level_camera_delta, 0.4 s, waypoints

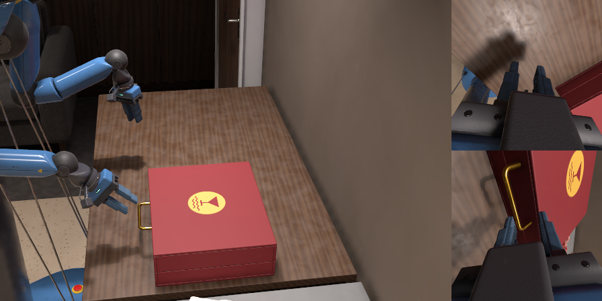R -270 1025 1336, 73 68 11, 67 -74 10, 36. L -308 980 1778, 20 98 4, 82 -14 -55, 26. Base. Camera 1172, 1 53 85, 100 -1 0

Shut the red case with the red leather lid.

R498446485498500513512 L500500500 B500500500
